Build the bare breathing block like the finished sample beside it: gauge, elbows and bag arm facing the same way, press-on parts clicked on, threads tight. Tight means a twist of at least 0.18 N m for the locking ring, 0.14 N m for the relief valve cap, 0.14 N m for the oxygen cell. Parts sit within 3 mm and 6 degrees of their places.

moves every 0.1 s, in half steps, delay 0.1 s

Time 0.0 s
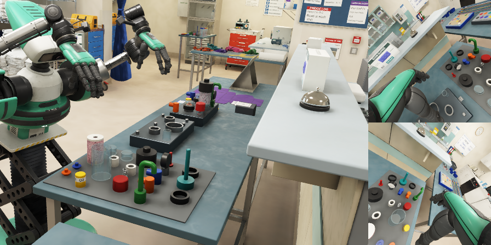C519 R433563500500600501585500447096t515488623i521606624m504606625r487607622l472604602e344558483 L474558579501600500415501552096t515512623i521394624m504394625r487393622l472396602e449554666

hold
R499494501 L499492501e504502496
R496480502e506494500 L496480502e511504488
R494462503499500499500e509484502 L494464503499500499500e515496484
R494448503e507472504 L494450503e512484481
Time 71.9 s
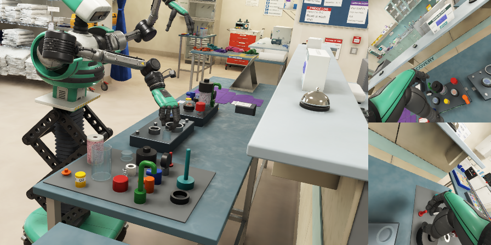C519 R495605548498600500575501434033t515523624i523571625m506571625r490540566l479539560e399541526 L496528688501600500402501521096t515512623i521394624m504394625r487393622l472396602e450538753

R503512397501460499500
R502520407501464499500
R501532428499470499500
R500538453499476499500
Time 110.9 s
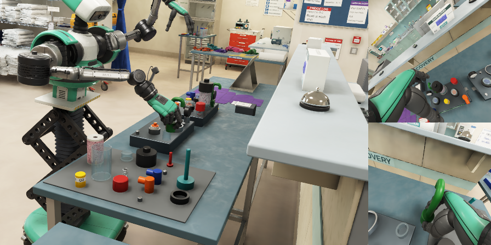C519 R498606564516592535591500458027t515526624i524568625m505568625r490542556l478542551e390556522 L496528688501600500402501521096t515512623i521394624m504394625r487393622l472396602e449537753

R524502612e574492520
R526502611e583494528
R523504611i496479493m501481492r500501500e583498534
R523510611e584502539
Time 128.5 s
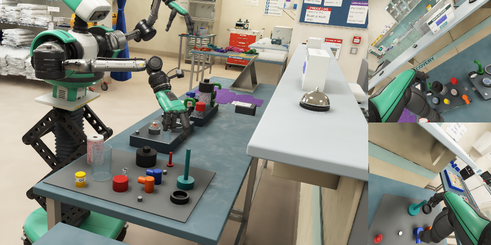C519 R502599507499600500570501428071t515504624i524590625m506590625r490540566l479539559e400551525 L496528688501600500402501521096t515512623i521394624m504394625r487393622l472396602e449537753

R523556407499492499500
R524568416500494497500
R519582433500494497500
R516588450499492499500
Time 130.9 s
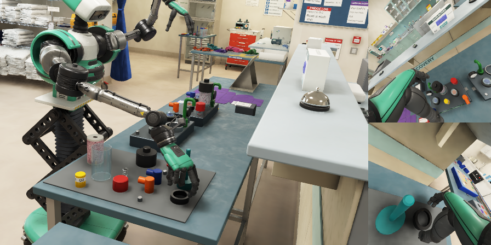C519 R508631483499600499576500436071t515504624i524590625m506590625r490540566l479539559e414564531 L496528688501600500402501521096t515512623i521394624m504394625r487393622l472396602e449537753

R500532500t500505500i500495500m500495500
R500524500i500495500m500495500
R500512500t500505500i500495500m500495500
Rt500504500i500495500m500495500
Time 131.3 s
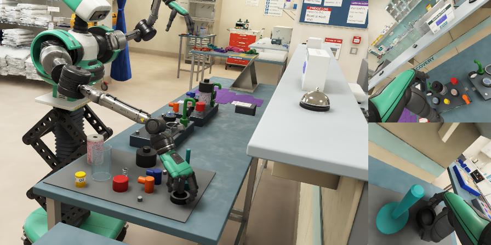C519 R509636483499600499576500436059t515510624i524584625m506584625r490540566l479539559e415566532 L497528688501600500402501521096t515512623i521394624m504394625r487393622l472396602e449537753

Rt500504500i500495500m500495500
Rt500504500i500495500m500495500
Rt500499500i500495500m500499500
Rt500503500i500499500m500499500
R500496500t501511499i500496500m500495499r500500498l500500499
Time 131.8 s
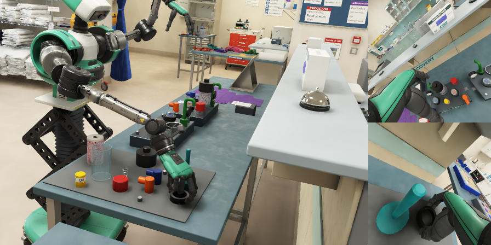C519 R508636483499600499576500436055t515510624i524579625m506581625r490540566l479539559e415566533 L497528688501600500402501521096t515512623i521394624m504394625r487393622l472396602e449537753

R500478500500496500500t502520498i499493499m500491498r500500497l501500497
R499454501501490499500t502522497i499491499m500490498
R497426503501480499500t501522497i499489499m500488498r500500497
R496406507500472500500r500500497l501500498
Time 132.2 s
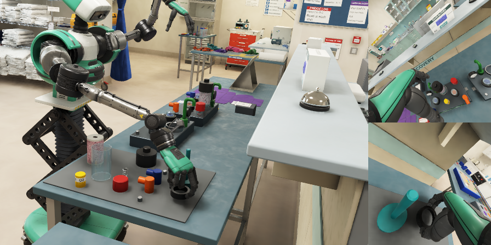C519 R508628483500600500581500441052t515513624i524579625m506580625r490540563l479539557e412563530 L497528688501600500402501521096t515512623i521394624m504394625r487393622l472396602e449537753

R495396514500468500500l500500498
R493394526501466501500m500489497r500500497l500500498
R489400541501466501500r500500497l500500498e468464484
R484410556500466500500e462466482
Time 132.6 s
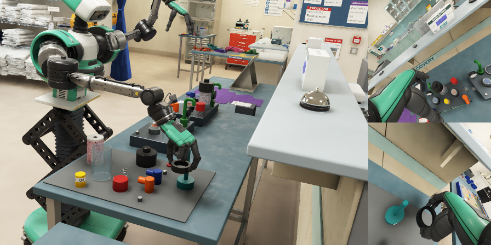C519 R507607488500600500593500462052t515512624i524579626m506579625r491540560l479539554e406557527 L497528688501600500402501521096t515512623i521394624m504394625r487393622l472396602e449537753

R479430573500468500500r500501497l500501498
R475452589501468501500
R473476600501466501500
R471492604503466500500r499501499l500501499
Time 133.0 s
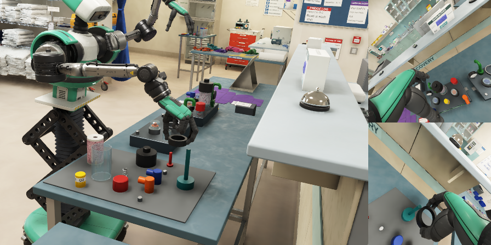C519 R503596505500600499599500485051t515512624i524579626m506579625r491541557l479540552e396554523 L496528688501600500402501521096t515512623i521394624m504394625r487393622l472396602e450538753

R472500607503466500500
R472502607501466501500
R470502609501466501500r500502499l500501499
R470502609501466501500e481496496
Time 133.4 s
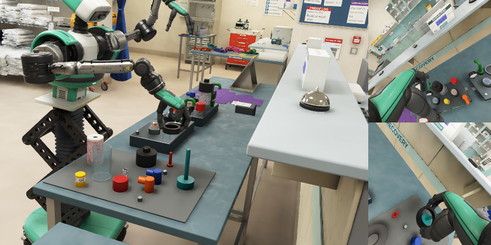C519 R497596527500600499600500509051t515512624i524579626m506579625r490542556l478541551e389555522 L497528688501600500402501521096t515512623i521394624m504394625r487393622l472396602e450538753

R472502607501468501500
R472502607503468500500
R470502606503466500500
R471500604501466501500
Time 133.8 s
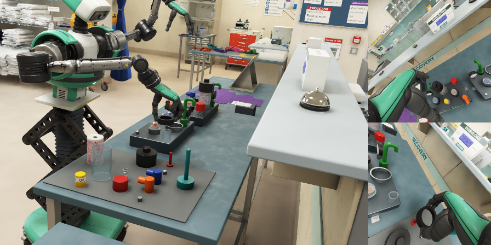C519 R491596549501600499595500533051t515512624i524579626m506579625r490543556l478542551e387554521 L497528688501600500402501521096t515512623i521394624m504394625r487393622l472396602e449538753

R473500606501466501500
R473500606500466500500
R470502606500466500500e523494505
R471508604501468501500
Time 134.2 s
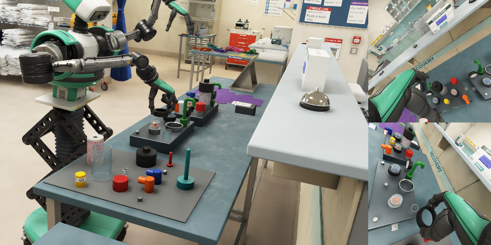C519 R486596571500600499584500555051t515512624i524579626m506579625r490543556l478542551e390554522 L497528688501600500402501521096t515512623i521394624m504394625r487393622l472396602e450538753

R473520597501468501500
R476536587501470501500
R483548563500474500500
R489550539501478499500
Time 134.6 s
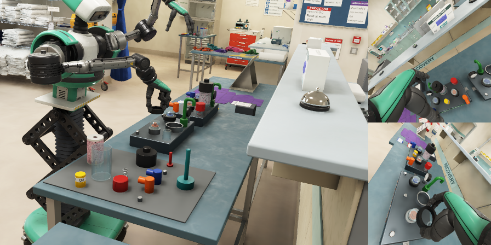C519 R481603589500600499570501571051t515512624i524579626m506579625r490543556l478542551e397556523 L497528688501600500402501521096t515512623i521394624m504394625r487393622l472396602e450538753

R494542519501486499500
R497530506501492501500
R500516500500496500500
R500506500
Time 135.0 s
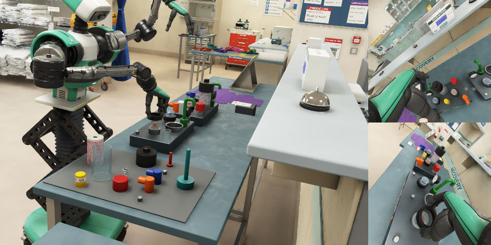C519 R480610592500600500565500576051t515512624i524579626m506579625r490543556l478542551e398558524 L496528688501600500402501521096t515512623i521394624m504394625r487393622l472396602e450538753

hold
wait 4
R501502501501500501500
R501506501503500503500
R501516501503500503500
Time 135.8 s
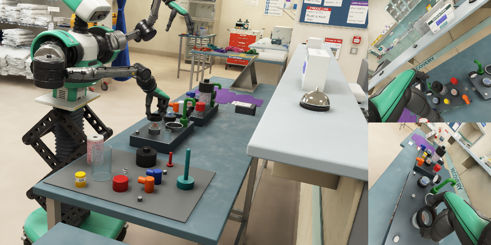C519 R480610592500600500565500576051t515512624i524579626m506579625r490543556l478542551e398558524 L496528688501600500402501521096t515512623i521394624m504394625r487393622l472396602e450538753

R500522500
R500524500
R500520500
R500518500e500500500
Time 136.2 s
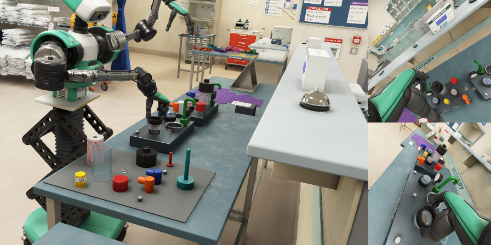C519 R481614592499600501565500576051t515512624i524579626m506579625r490543556l478542551e399560524 L497528688501600500402501521096t515512623i521394624m504394625r487393622l472396602e450538753

R500520500e500500500
R500518500e500502500
R499518501e500506500
R500518500e499504499
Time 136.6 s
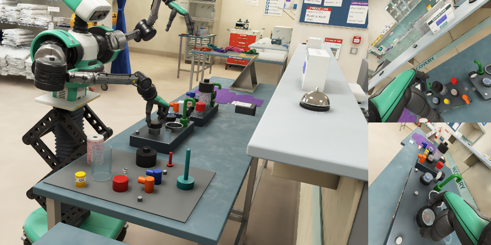C519 R481618592499600501565500576051t515512624i524579626m506579625r490543556l478542551e399560524 L496528688501600500402501521096t515512623i521394624m504394625r487393622l472396602e449537753

R500516500500506500500
R500510497500534500500
R499502499500564500500
R499502499500582500500i498489498m500490498e490512499
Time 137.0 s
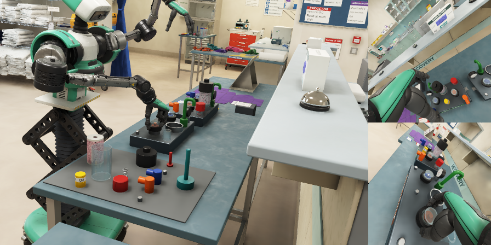C519 R480621592499600501576500566051t515513624i525579626m506579625r490543556l478542551e397560524 L496528688501600500402501521096t515512623i521394624m504394625r487393622l472396602e449537753

R500502500500590500500
R501502499500594500500
R501502499499598499500
R501500499499598499500
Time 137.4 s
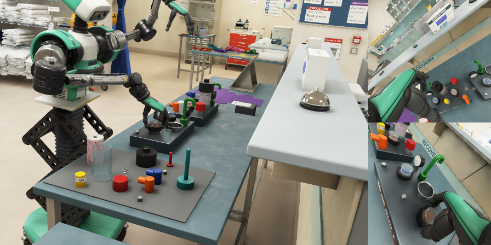C519 R481621592500600502600500508051t515513624i524579625m506579625r490543556l478542551e402564525 L496528688501600500402501521096t515512623i521394624m504394625r487393622l472396602e449537753

R501500499500598500500e576514535
R500500500500574500500
R499500499497536500500
hold
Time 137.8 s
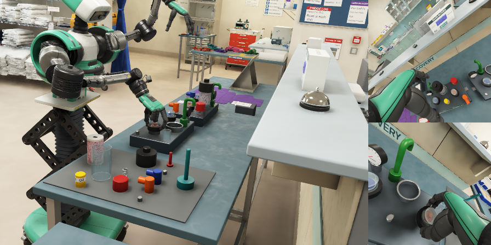C519 R481621592502600502587499451051t514512624i524578625m506579625r490543556l478542551e413566531 L497528688501600500402501521096t515512623i521394624m504394625r487393622l472396602e450538753

R499500499499502501500
hold
Rt502521497
Rt501510499i499495499m500495499
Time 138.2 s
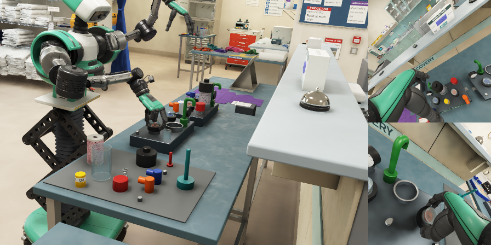C519 R481621592501600501586499450051t515512624i524579625m506579625r490543556l478542551e413566531 L497528688501600500402501521096t515512623i521394624m504394625r487393622l472396602e450538753

R500500500500498500500t500499500i500501500m500500501
Rm500501500
R499500499500498500500t500499500i500502500m500502500
Rt500499500i500502500m500502500
R500498500500498500500t500497500i500503500m500503500
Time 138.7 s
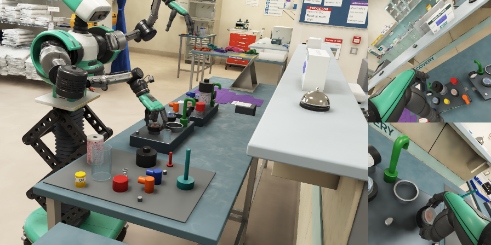C519 R481621592501600501587499451056t515510624i524581625m506581625r490543556l478542551e413566531 L497528688501600500402501521096t515512623i521394624m504394625r487393622l472396602e450538753

R500498500500472500500t500492500i500508500m500507500r500499502l500499501
R500498500500434500500t500495500r500498506l501498505
R497500500500406500500i499505500r500498504l500498504
R497498500500396500500r500497504l501498506
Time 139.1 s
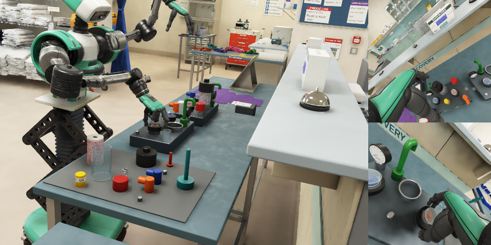C519 R481621592500600500599500488069t515504624i524589625m506588625r490541560l478540554e404565526 L497528688501600500402501521096t515512623i521394624m504394625r487393622l472396602e450538753

R499498499501398499500r500498504e447480481
R500498500501404499500l501500504
R503498500501410499500l500500502
R501500501501412499500r500500502
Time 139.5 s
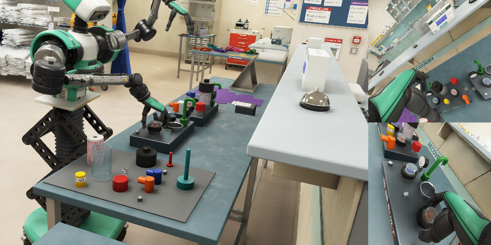C519 R480621592499600500588501547069t515504624i523589625m506588625r490539564l479539558e397562524 L496528688501600500402501521096t515512623i521394624m504394625r487393622l472396602e449537753

R501498499501412499500r500501501l500500501
R500498500501406501500r500501501
R500498500500400500500r500501501
R500498500501396499500e568512530
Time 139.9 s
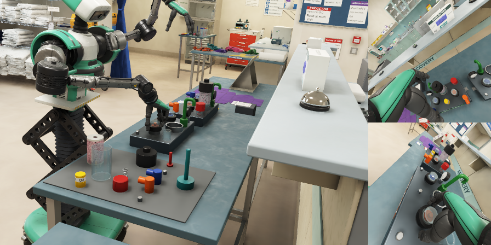C519 R480621592499600499533501594069t515504624i523589625m506588625r490540565l479539560e404564526 L496528688501600500402501521096t515512623i521394624m504394625r487393622l472396602e449537753

R500500500501396499500
R500500500500396500500
R500500500500396500500t500502500i500498500m500498500e579506554
R500500500500396500500t500508500i500492500m500492500
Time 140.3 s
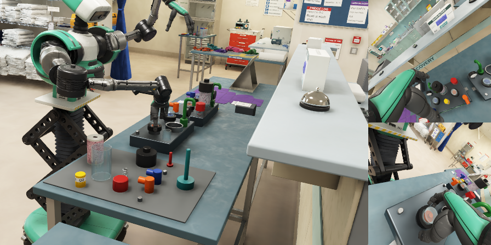C519 R480621592499600500469500595069t515504624i523589625m506588625r490540566l479539560e420566535 L497528688501600500402501521096t515512623i521394624m504394625r487393622l472396602e450538753

R500498500499396499500t500503500i500498500m500497500e573494562
R501500501497396500500t500506500i500497500m500497500r500500499l500500499
R503500500497400500500t500501500i500498500m500498500r500500501l501500500
R501500499497434500500t500504500i500495500m500495500
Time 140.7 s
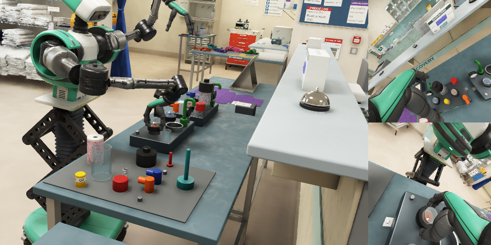C519 R480621592499600501413499549059t515510624i523585625m506584625r490540565l479539559e433565548 L497528688501600500402501521096t515512623i521394624m504394625r487393622l472396602e449537753

R500500497497478500500t500504500i500495500m500495500r500500501e510490512
R498500496499532499500t500504500i500499500m500499500
R500500497499576499500i500499500m500498500
R500502497499600499500t501511499i500495500m500494499r500500497l500500498
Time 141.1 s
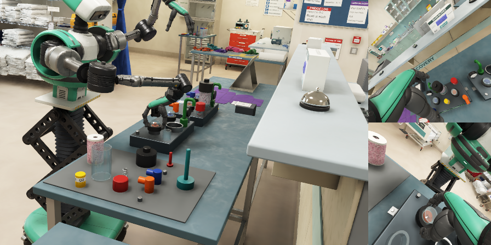C519 R480621592500600500411499546055t514512625i524582625m506582626r490540566l479539560e431565546 L497528688501600500402501521096t515512623i521394624m504394625r487393622l472396602e449537753

R499500499500606500500t502518498i499491499m500490498e434502436
R497500497500606500500t502520497i499489499m500489497r500500497l500500497
R499500499500606500500t503521497i499488499m500487497r500500497l501500497
R499500499500606500500e417490445
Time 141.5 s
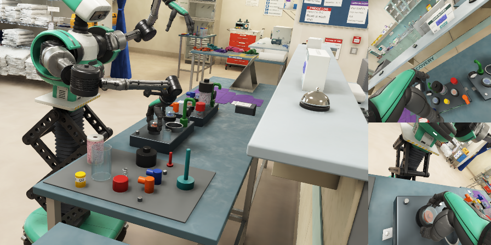C519 R480621592499600499465500594052t514514624i524581625m506581625r490540563l479539557e417566533 L497528688501600500402501521096t515512623i521394624m504394625r487393622l472396602e449538753

R497500500500606500500r500500497l500500498
R497500500500606500500r500500497l500500498
R497500500501606499500
R497500500501600499500r499500497l500501498
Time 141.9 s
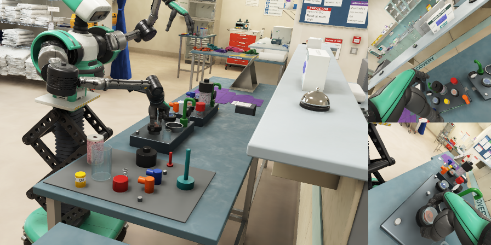C519 R480621592499600499538501592052t515513625i524580626m506580625r491540560l479539554e402563525 L497528688501600500402501521096t515512623i521394624m504394625r487393622l472396602e450538753

R497500500501592499500
R497500503500590500500
R497500503499592499500r500501499l500501498e494520500
R499500501499598499500
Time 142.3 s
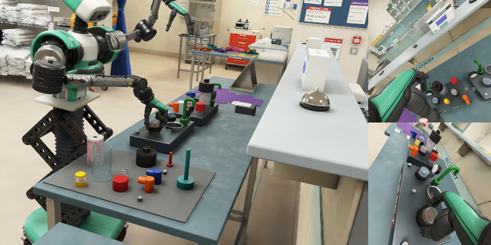C519 R480621592499600499587501549052t515513625i524580626m506580625r490540558l479540553e397563524 L497528688501600500402501521096t515512623i521394624m504394625r487393622l472396602e450538753

R499500501501602499500
R500500503501604499500t501513499i499494500m500493499
R500500503499606499500t500502500i500499500m500499500l500500501
R500498503499590499500t500499500i500501500m500501500r500499500
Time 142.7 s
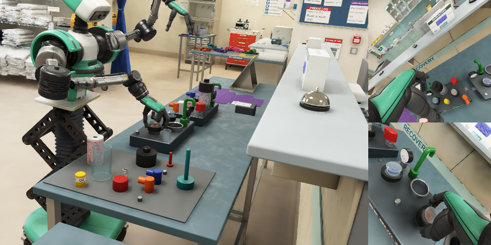C519 R480621592499600500598501480052t515513625i524580626m506581625r490541557l478541551e407569529 L496528688501600500402501521096t515512623i521394624m504394625r487393622l472396602e450538753

R500498503499552499500t500499500i500502500m500502500
Rt500498500i500502500m500502500
Rt500498500i500503500m500502500
Rt501493500i500507500m500507500r500500502l501499502
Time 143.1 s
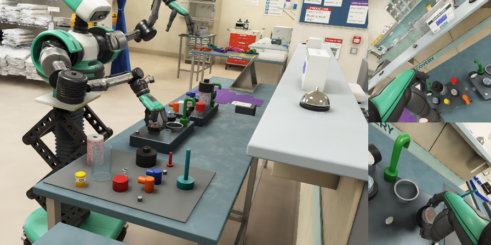C519 R480621592500600500587500450057t514510625i524583626m506583625r490540557l478541552e413571532 L497528688501600500402501521096t515512623i521394624m504394625r487393622l472396602e450538753

Rm500506500r500501505l501498503
Rt500496500m500504500l500499502
R500500500500486500500r500499504l501498503
R500500500500448500500r500500502l501499503
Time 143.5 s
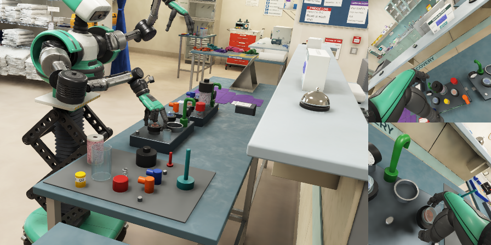C519 R480621592500600499587500451069t515505625i524589626m506589625r490540562l478539555e412571532 L497528688501600500402501521096t515512623i521394624m504394625r487393622l472396602e450538753

R499500499500412500500r500500502e429476462
R496500499500396500500r500500502l500500502
R496498499503398500500r500500502
R499498499503402500500r500500502l500500501
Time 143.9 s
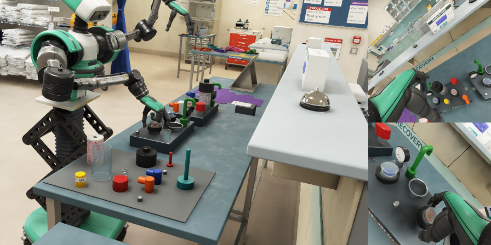C519 R480622592499600499598501518069t515505625i524589626m506589625r490540565l479538558e399566525 L496528688501600500402501521096t515512623i521394624m504394625r487393622l472396602e449537753

R501498499501406499500l500500501
R501498499501408499500
R501498499503410500500l500501501e516494504
R501498499503406500500
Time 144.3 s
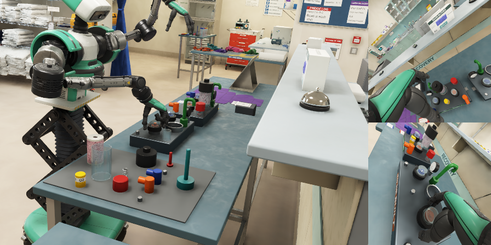C519 R480622592499600499572501569069t515505625i524589626m506589625r490540566l479538559e398565524 L497528688501600500402501521096t515512623i521394624m504394625r487393622l472396602e449538753

R501498499501400499500
R501500499501396499500
R501500501500396500500
R501498501500394500500e582510546
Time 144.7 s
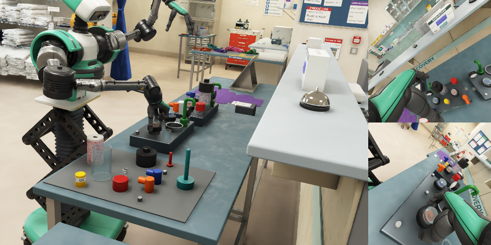C519 R480622591500600500510500599069t515505625i524589626m506589625r490540566l479539559e410568530 L496528688501600500402501521096t515512623i521394624m504394625r487393622l472396602e449537753

R500498500500394500500m500499500
R501500499500396500500t500505500i500495500m500493500
R500500500499396501500t500511500i500490500m500489500e575496564
R500500500497396500500i500490500m500495500
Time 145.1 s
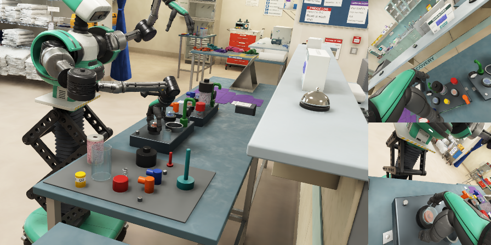C519 R480622592500600501440499580064t515507625i524587626m506585626r490540566l479539559e426569541 L497528688501600500402501521096t515512623i521394624m504394625r487393622l472396602e450538753

R501498501497396500500t500503500i500496500e559482560
R501500499497426500500i500500499m500498499e541478541
R501500499t501508499i499496499m500494499r500500498l500500499
R500500497499522499500t501516498i499492499m500491498r500500497l500500497e494490489
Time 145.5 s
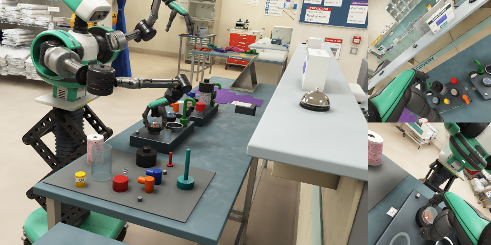C519 R480621592499600500405499532055t515512625i524582625m506582625r490540566l479539559e434565549 L497529688501600500402501521096t515512623i521394624m504394625r487393622l472396602e450538753

R500500497499570499500t501519497i499490499m500489498l501500497
R498500496500596500500t501520497i499488499m500487498r500500497
R497500497500604500500r500500497l501501498
R499500499500606500500l500500498
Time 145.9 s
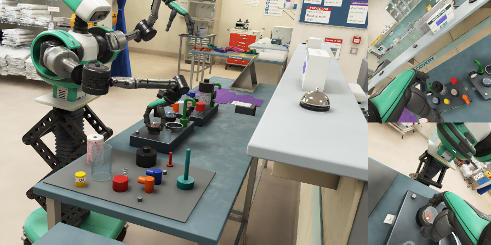C519 R480622592499600500431500572052t514514624i524581625m506581625r490540562l479539556e425566540 L496528688501600500402501521096t515512623i521394624m504394625r487393622l472396602e450538753

R499500499500606500500t503520497r500500497l500500498
R499500499500606500500r500500497l500500498e417492445
R499500499500606500500
R497500500500606500500t503520497r500501498l500501498
